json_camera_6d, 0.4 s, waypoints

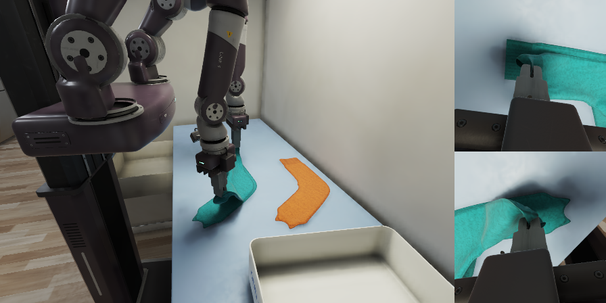R -19 103 586, 8 89 45, -64 39 -66, 2. L 34 -29 858, 2 90 44, 29 41 -86, 2. Base. Camera 1236, -2 -90 -44
{"right": {"position": [-0.019, 0.103, 0.586], "rotation": [0.764, 0.239, -0.600, -0.641, 0.391, -0.660], "gripper": 0.002}, "left": {"position": [0.034, -0.029, 0.858], "rotation": [0.956, -0.148, 0.251, 0.291, 0.414, -0.863], "gripper": 0.002}, "base": [0.000, 0.000, 0.000]}

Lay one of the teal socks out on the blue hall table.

{"right": {"position": [-0.043, 0.148, 0.615], "rotation": [0.764, 0.240, -0.599, -0.640, 0.395, -0.659], "gripper": 0.000}, "left": {"position": [0.009, 0.016, 0.887], "rotation": [0.956, -0.150, 0.252, 0.292, 0.412, -0.863], "gripper": 0.000}, "base": [0.000, 0.000, 0.000]}
